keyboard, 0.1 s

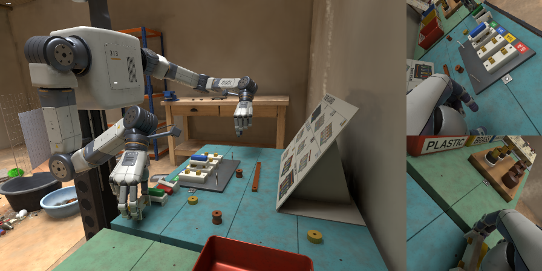R -177 303 495, 0 100 1, -13 0 -99, 60, tips 15 8 125, 24 83 125, 6 82 125, -10 40 61, -21 40 55. L 149 240 942, 0 100 0, 36 0 93, 13, tips 15 -27 125, 15 -67 125, 6 -43 74, -10 -40 66, -21 -39 60. Base. Camera 1138, -1 25 97, 100 5 0

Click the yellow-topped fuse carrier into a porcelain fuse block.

R> d7 r8 s2 x15 little 0 0 -1 L> x1
